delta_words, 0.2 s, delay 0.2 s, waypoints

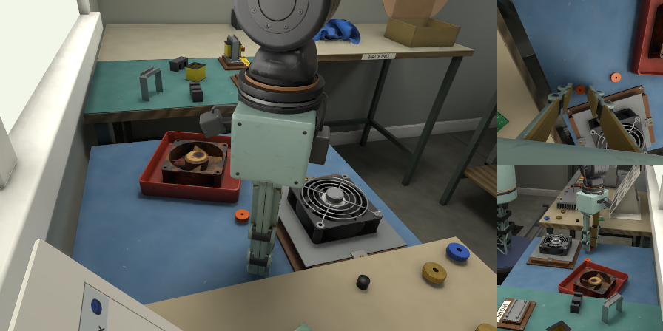R 42 377 333, 0 100 0, 18 0 98, 41. Camera 413, 3 57 82, 100 -6 0

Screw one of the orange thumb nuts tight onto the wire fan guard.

R down 9 ccw 9 close 27
